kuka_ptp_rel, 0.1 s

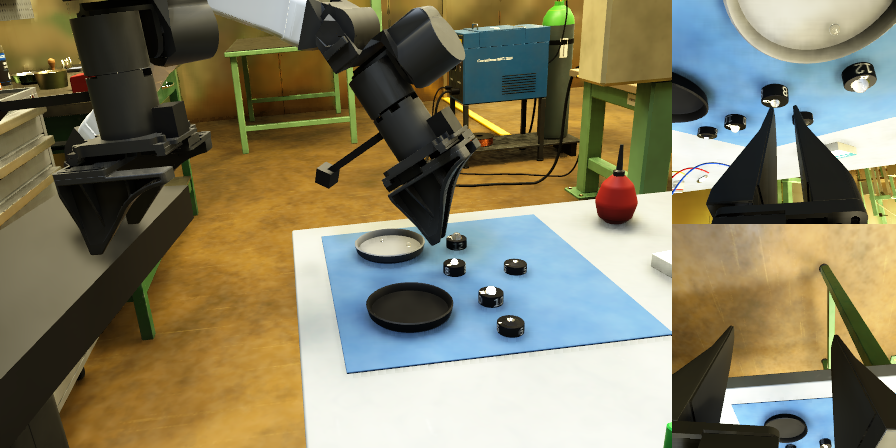R joints 48 14 91 73 92 51, 253 -49 113, 5 -1 -100, 6 100 0, 75. L joints 24 46 63 37 89 0, 572 71 43, 50 -24 -83, 41 91 -1, 14. Camera 522 -579 312, -9 93 -36, 99 7 -7

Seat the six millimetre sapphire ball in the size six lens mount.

R: PTP_REL {A1 0.00, A2 -0.98, A3 1.18, A4 -0.26, A5 0.00, A6 0.00}
L: PTP_REL {A1 -0.97, A2 -1.44, A3 1.03, A4 1.89, A5 0.25, A6 0.01}
